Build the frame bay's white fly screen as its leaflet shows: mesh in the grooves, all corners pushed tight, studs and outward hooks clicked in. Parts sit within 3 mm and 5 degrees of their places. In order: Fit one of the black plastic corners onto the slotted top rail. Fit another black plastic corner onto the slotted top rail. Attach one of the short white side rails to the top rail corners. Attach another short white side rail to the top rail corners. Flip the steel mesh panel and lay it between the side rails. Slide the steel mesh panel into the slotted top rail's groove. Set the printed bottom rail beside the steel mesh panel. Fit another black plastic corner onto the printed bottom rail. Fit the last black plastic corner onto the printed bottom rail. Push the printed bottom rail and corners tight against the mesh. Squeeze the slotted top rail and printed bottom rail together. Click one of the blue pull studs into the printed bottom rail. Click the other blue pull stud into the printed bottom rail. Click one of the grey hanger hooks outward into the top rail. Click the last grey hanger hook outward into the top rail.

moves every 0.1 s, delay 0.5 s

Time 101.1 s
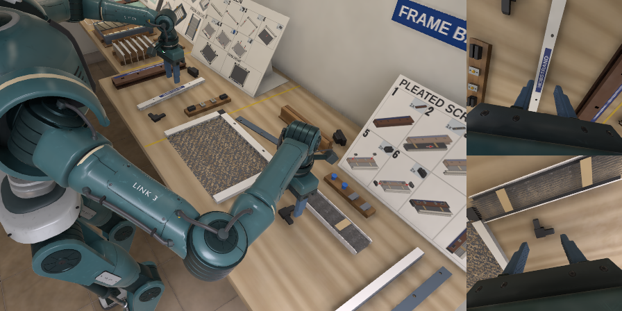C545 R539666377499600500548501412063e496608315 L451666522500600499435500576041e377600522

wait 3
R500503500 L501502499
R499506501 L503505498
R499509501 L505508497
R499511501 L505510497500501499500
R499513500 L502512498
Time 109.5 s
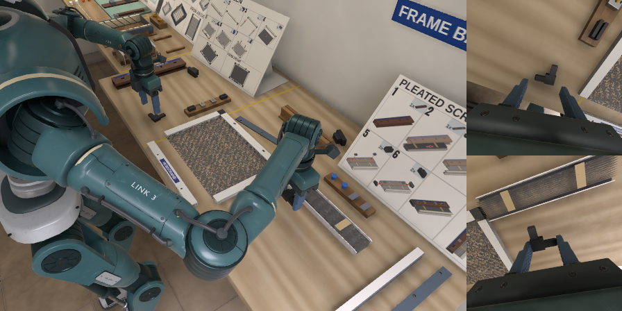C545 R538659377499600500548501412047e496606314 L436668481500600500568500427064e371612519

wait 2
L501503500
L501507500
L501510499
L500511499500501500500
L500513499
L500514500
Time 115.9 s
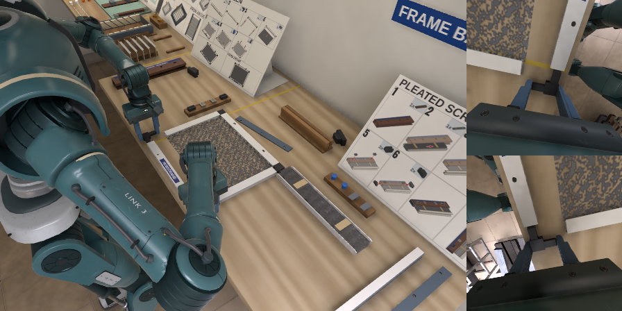C545 R486678379500600500584500554047e488610305 L437677458501600499415500447047e387616514

R496500506 L504500494
R498501504 L502500496
R498501503501500500500
hold
L502500498
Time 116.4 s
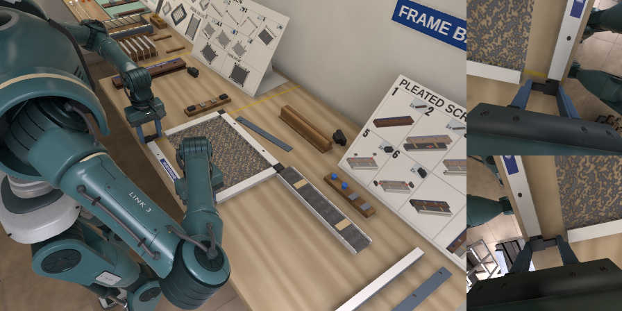C545 R483677384500600500584500554047e489614309 L440677453501600499415500447047e393619512

hold
R498500502
R499500502 L501500499
R499500501501501500514 L501500499500500499514
R499500501501501500511 L501500499500500499511
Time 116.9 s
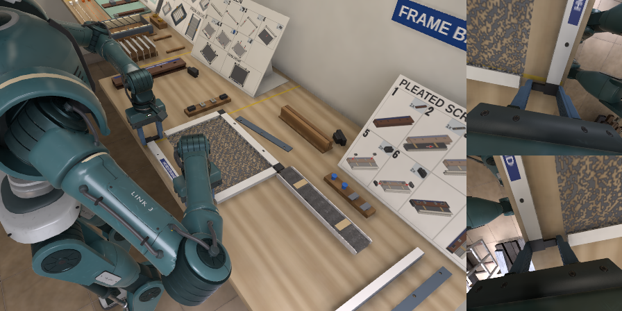C545 R482677384500600500584500554047e490615310 L440677452500600500415500447047e394619511

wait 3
R499499501 L501499498
R497498504 L503498495
R495496508 L506497491500500501500
R493496510499500500478 L508496488500500501478
R494497509 L507497490
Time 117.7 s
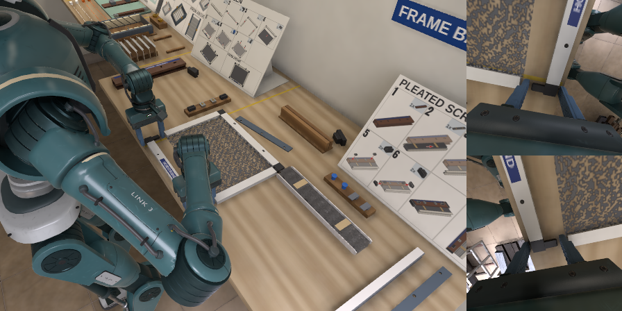C545 R482677385500600501585500553058e489615310 L441677452501600500415501447058e394619511

R495498505 L503498493
R495499500 L498499494
R494499498 L495499495
R495500497 L495500496
R497500497 L496500498
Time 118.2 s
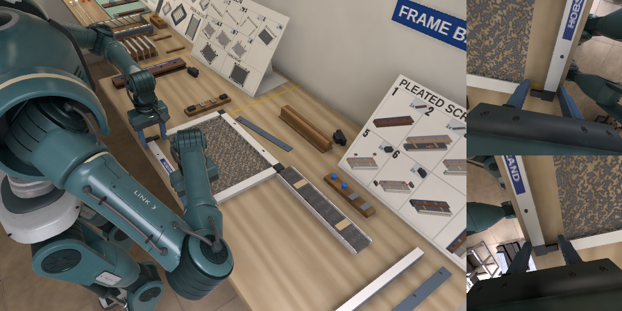C545 R480676389500600500585500553045e491618314 L443676448500600500415500447047e399620508

hold
L499500500
R500500500500500500464 L500501500500500500464
hold
L500500500
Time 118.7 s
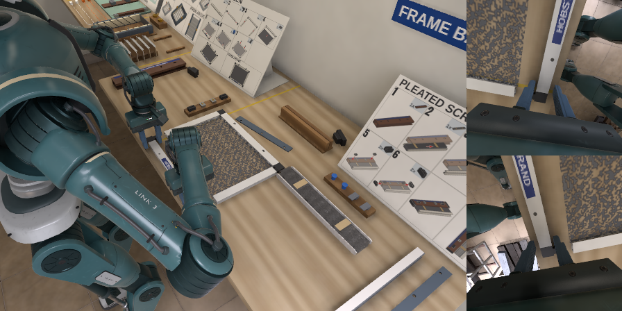C545 R477675388500600500585500553036e490618314 L442675445500600500415500447036e400621508

hold
hold
hold
R501501501 L501500500
R504501501 L503500500500499500500
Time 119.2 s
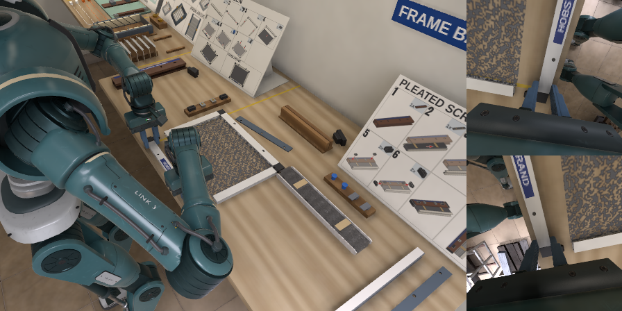C545 R477675388500600500585500553024e490618314 L441676445500600500415500447024e399621508

R507501502500499500500 L505500501
R508501503 L507500502
R507501503 L506500502500499500500
R505501502 L504500501
R504501502 L503500501
R504501503500500500500 L503500502
R504501503 L503500502
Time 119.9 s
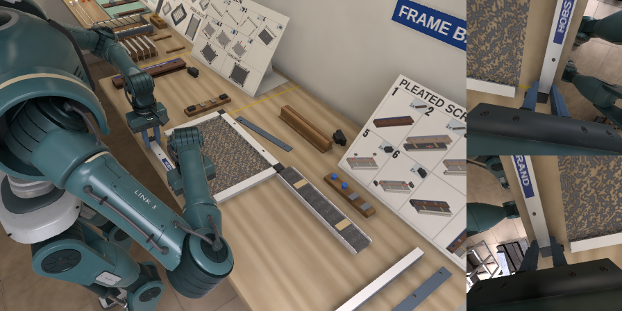C545 R479675388500600500584500554023e491617314 L443676446500600500416500446024e400621507

R503501502 L503500502
R502501502 L502500502
R501501503 L501500503
hold
R501501502 L501500502
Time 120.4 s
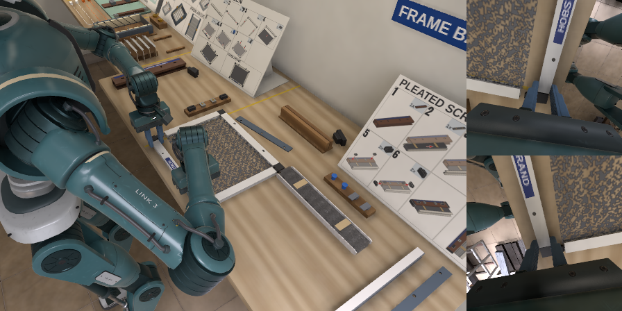C545 R481675389500600500584500555023e491617315 L445676446500600500416500445024e401621507

R502501502 L502500502
R503501503 L503500503
R503501503 L503500503
R503501502 L503500502
R503501502 L503500502
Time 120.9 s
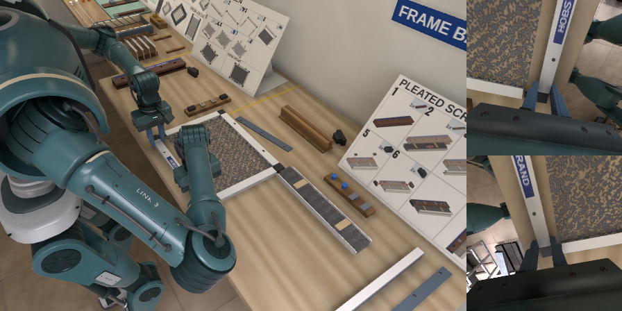C545 R482675390500600500584500555023e492618316 L446676447500600500416500446024e401620508

R503501502500501500500 L504500502500501500500
R503501501 L505500503
R504501501500501500500 L505500502
R504501502 L505500502
R504501502 L504500503500500500500
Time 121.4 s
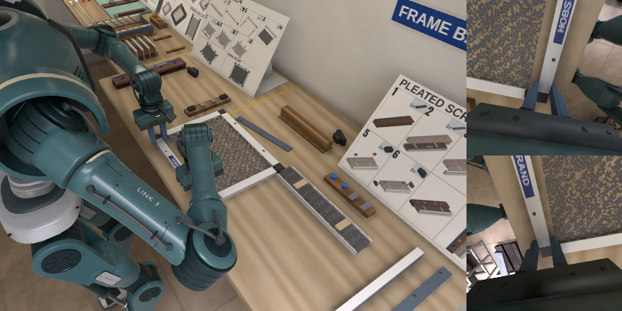C545 R484675392500600500584500555023e492618317 L447676449500600500416500446024e401620508

R504501503 L504500503
R505501503 L505500503
R504501503 L504500503
R503501502
L501500501
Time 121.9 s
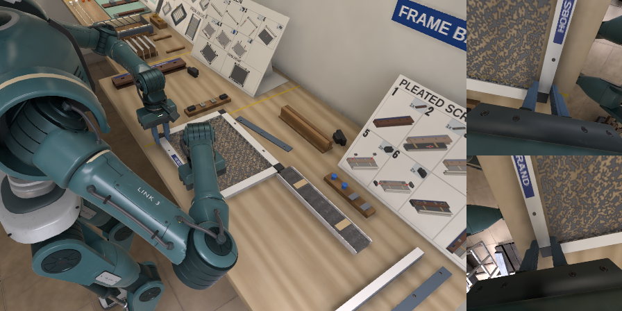C545 R485675392500600500584500553023e492618317 L450676450500600500415500447024e402619508

hold
hold
hold
R501501500500500500515 L500500500500500500514
R501501500500500500507 L500500500500500500507
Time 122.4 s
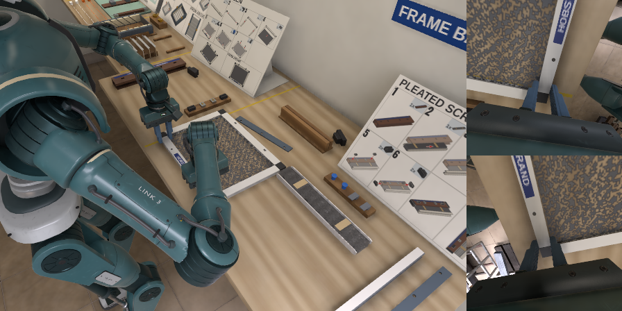C545 R487675393500600500585500553023e493618318 L451676451500600500415500447024e402619508

hold
hold
hold
hold
R500496500500500500540 L500496500500500500540
R500488500500500500540 L500488500500499500540
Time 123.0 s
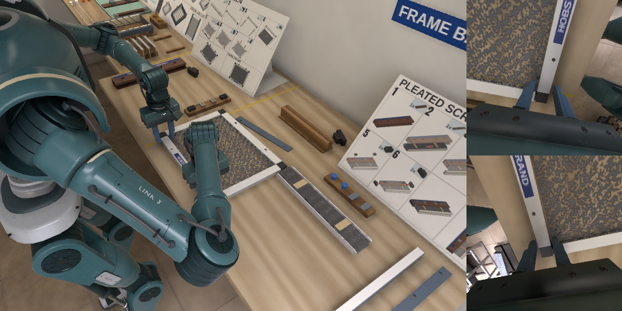C545 R487676394500600500585500553030e493618318 L451675451500600500415500447032e402619508

R504481506500505500540 L497476496500494500540
R511479517500513500540 L491465489500486500540e508490501
R521483530500523500540 L493467480500476500540
R531492544500534500540 L501480472500467500540
R537498553500540500540 L512495465500460501539e533505477
R539500556500543500540e506506557 L522504460500455500500e538505469
R540500556501544499540 L528508457500453500500e539503465
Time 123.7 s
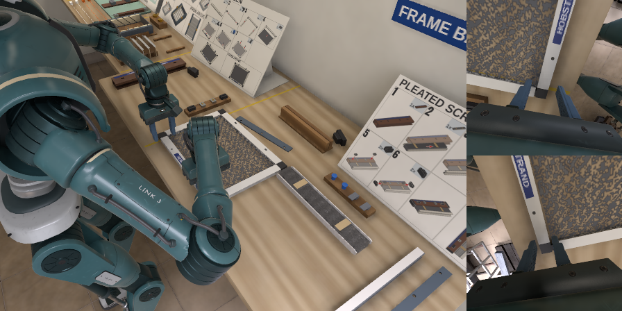C545 R488670395500600500587500549030e495617322 L450668450500600500419500441058e404616509

R541500557501544499540 L529509456500453500500e534507461
R539501555500543499539 L528509459500455499500
R537501551500540499500 L525509462500458499500
R532502544501534498500 L521510469500465500500
R524506532501525498500 L514512479500476500500
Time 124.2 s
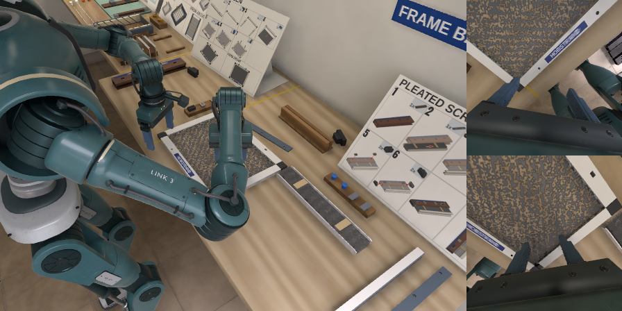C545 R504667417499600500600501491061e498621343 L453662435500600500466500406099e416618499

R515508519501515499500 L508512488499486499500
R507505509500507499500 L503507495499494499500
L501503499
hold
L500500500
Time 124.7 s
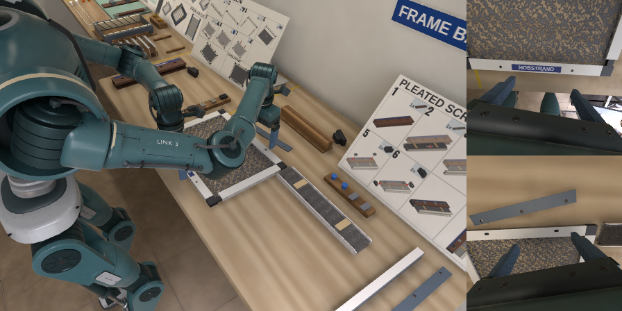C545 R526667446498600500563501423110e496615379 L467667412499600500547501412110e430624475

hold
hold
hold
R501504501501499500500 L500504501
R501508502501498500500 L500508501501501500500
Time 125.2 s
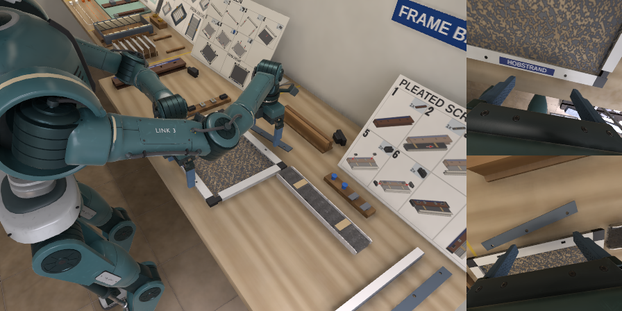C545 R529669450499600500556501417109e495614383 L469670410500600499554499416110e430625474

R501513502 L499513501
R500514502 L499514500
R500512500 L500513500
R500509500 L500509500
R499505499 L501504501
R497501498 L503501502
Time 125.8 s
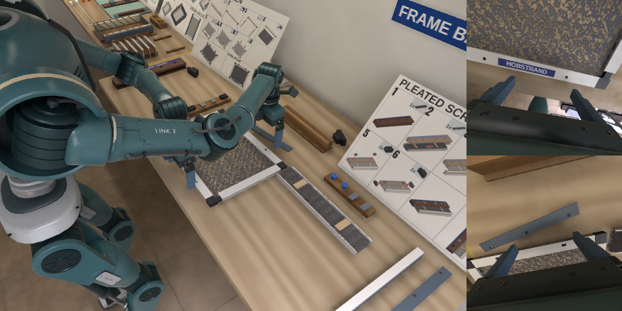C545 R529672450499600501557501418109e494614383 L469672410500600500553500415110e429626474

R495500496500501499500 L506500503500499500500
R494500494500502500500 L507500504
R495500495 L506500503500499500500
R496500497500501500500 L504500503
hold
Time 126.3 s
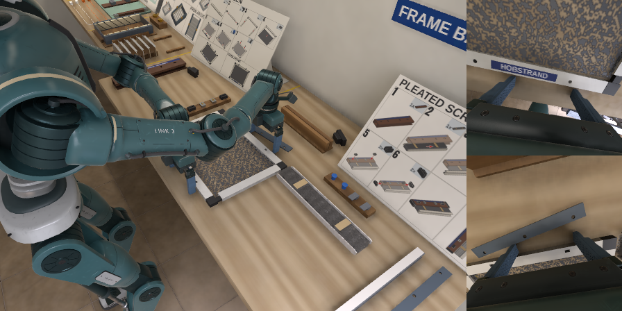C545 R528676450499600501557501418109e493616384 L469677411500600500553500415110e428627473

hold
L502500502500500499500
hold
hold
hold
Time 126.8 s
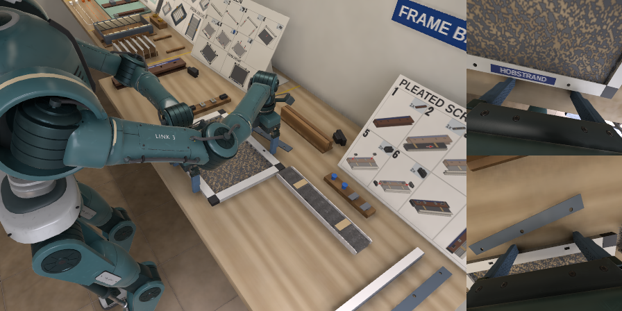C545 R526676448500600501555501416109e494618380 L471677412499600500555500416110e429627473

R498501499499501501500 L502500502500501499500
L502500502500502499500
R498500500500501501500 L502500502501502499500
R498500500500501501500
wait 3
R499501500 L501500501
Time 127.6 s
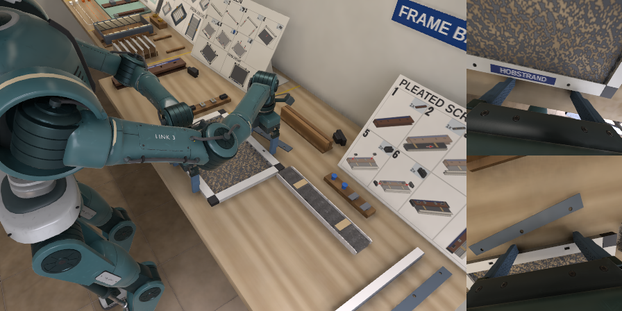C545 R526676448500600501554501416109e494618380 L471677412500600500553500416110e429627473

R500501501 L500500500
R501500501 L499500500
R502498502 L498498499500501500500
R502491501 L498492499
R501484499500499500500 L499484501500501500500
R499479491500492500500 L500477510500507500500
R497478481500483500500 L500476523500515500500
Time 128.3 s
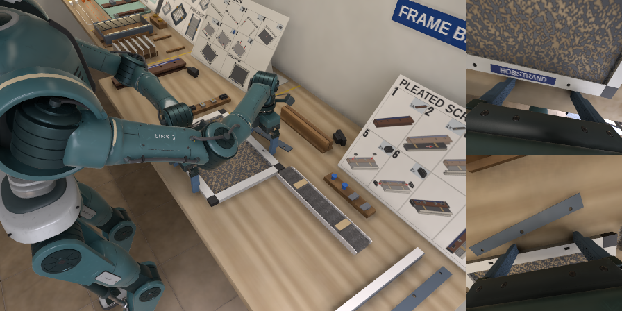C545 R526676448499600501553501416109e494618380 L471677412500600500553500415110e429627473

R495486467500471500500 L498485541500527500500
R493496456499460500500e511508451 L497494556500538500500
R492501449499455500500e509507446 L497499565500544501500
R492501447499453501500e507502444 L497500568500546501500
R492501446499452501500 L497500569500547500500
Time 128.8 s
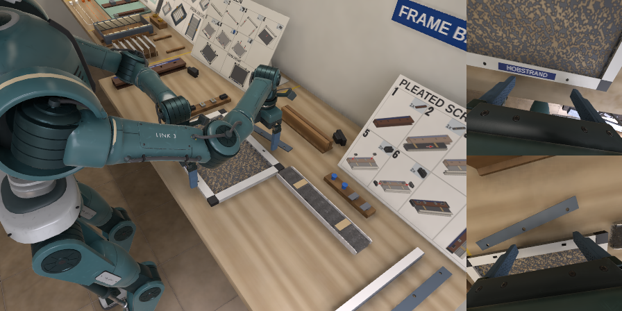C545 R527669446499600501560501420109e497616375 L471669414500600500546500411110e429622478

R492501448500453501500 L496500569500547500500
R492502451500455501500 L496501566500545500500
R493504455499460500500 L497503560500541500500
R496508468499472500500 L498506544501530500500
R498511482500484501500 L499509526501519500500
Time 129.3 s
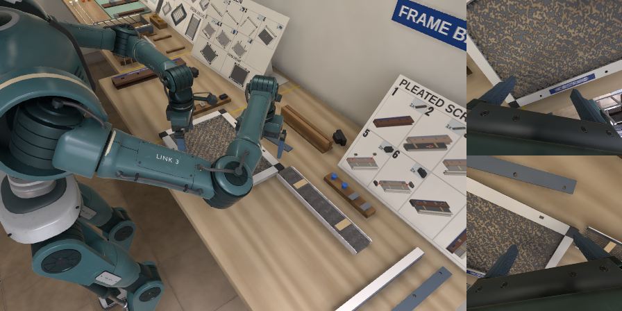C545 R522667421500600501599500484109e501617346 L470667446501600500474500403110e416611503

R499508492500493501500 L500507512500509500500
L500503504
hold
hold
hold
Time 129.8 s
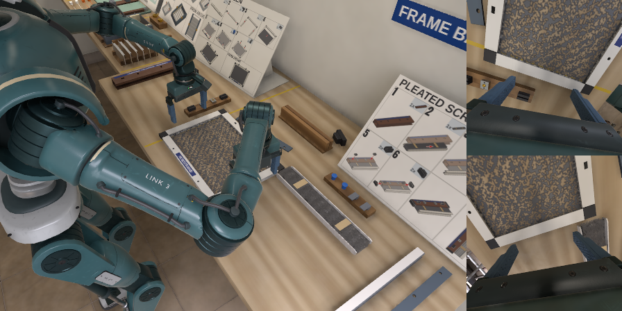C545 R519668401500600501588500548109e499614327 L469668475501600500420501440110e405605513

hold
hold
R500504500 L499504499
R499509501 L497508498500501501500
R499513500 L497512498
R500514500 L498514499
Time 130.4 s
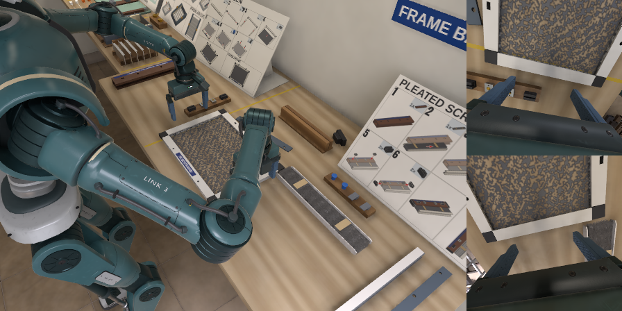C545 R518670399499600501585500553109e498614326 L469670478501600500416501446110e403605514

R500512500 L499513499
R499508500 L500509500
R499504501 L501504500
R499501502 L501502498
R498500504499499500500 L502500496
R497500505 L503500495
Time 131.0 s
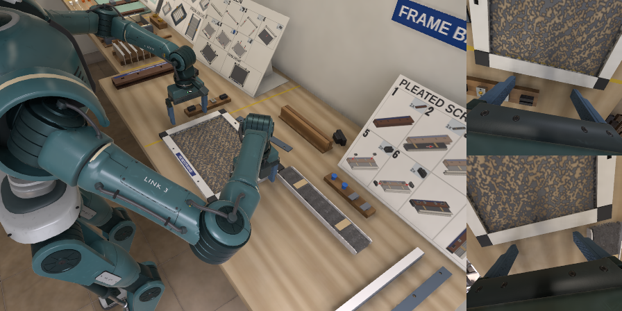C545 R518676399499600501585500553109e498616326 L468675477500600500415500447110e403608513

R498500504 L503500496
R498499502 L502500497
R499499502
R499500502501500500500
hold
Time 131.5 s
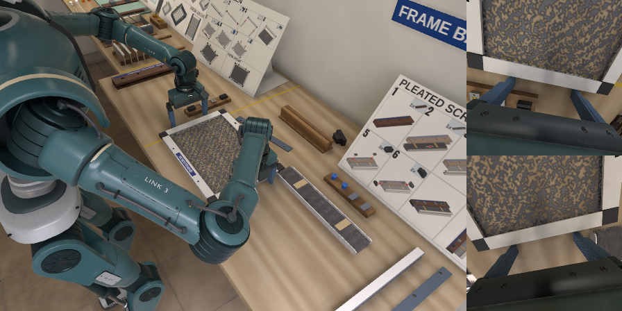C545 R517677400499600500584501554109e498616328 L469677476500600500415500447110e404608512

hold
R499500501 L501500499
R500500500 L500500500
R501500499 L499500501
R501499498 L499499502
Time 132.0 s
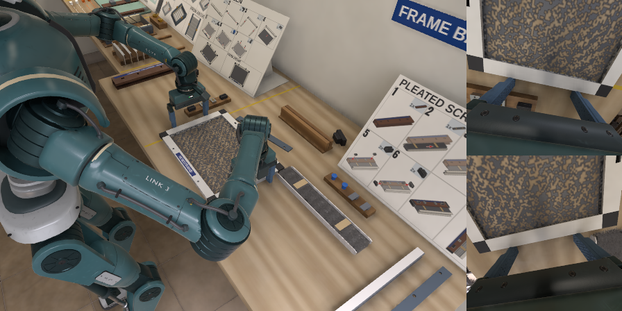C545 R517677400500600500584500554109e498617328 L469677475500600500416500446110e405608512

R501495498 L499492502
R501490499 L500483501
R501481500 L499471501
R500473500 L497462502
R499469500 L486464506
R500470500 L473471512
